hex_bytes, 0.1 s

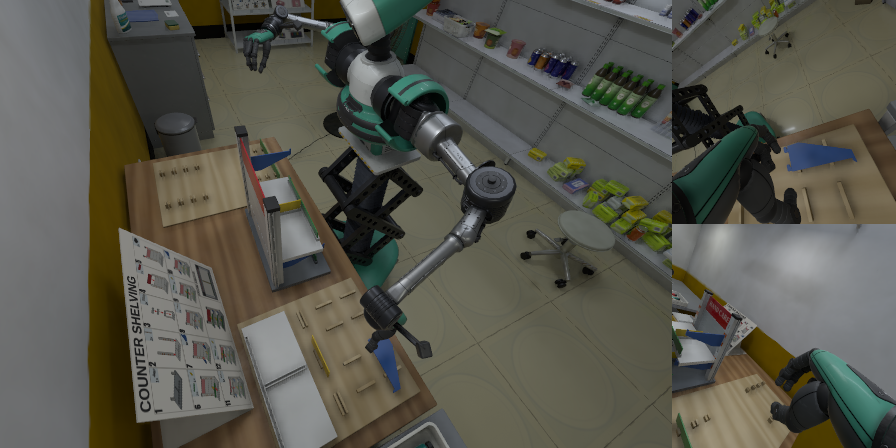R -239 489 1148, -12 85 -51, -49 -50 -72, 22, tips 15 28 124, 24 65 126, 6 66 126, -10 40 66, -22 39 59. L 176 737 281, -19 96 -20, -69 -27 -67, 34, tips 15 -13 109, 16 -81 110, 6 -43 74, -10 -40 66, -22 -39 59. Base. Camera 1582, 7 75 66, 100 -9 0

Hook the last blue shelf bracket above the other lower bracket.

800800800800800800C578008008008008008008008008008008008008008008008587D882E8A17C492CA58800800800800800800800800800800800800800800800800800800
